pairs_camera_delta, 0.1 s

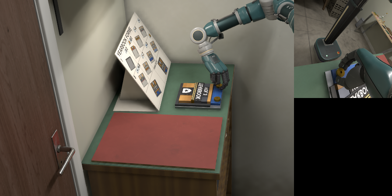R 303 -55 2052, 8 85 52, 58 38 -72, 24, tips 15 26 125, 24 65 125, 7 64 125, -10 40 66, -21 40 59. Base. Camera 1096, -9 -85 -52

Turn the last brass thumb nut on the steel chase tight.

position x=+1 y=+1 z=+0 rotation rx=+0.3 ry=+3.2 rz=+1.9 grip=-3 thumb thumb_x=-1 thumb_y=-1 thumb_z=+0 index index_x=+0 index_y=-4 index_z=+0 middle middle_x=+0 middle_y=-5 middle_z=+0 ring ring_x=+0 ring_y=+0 ring_z=+0 little little_x=+0 little_y=+0 little_z=+0 | base forward=+0 left=+0 turn_left=+0.0
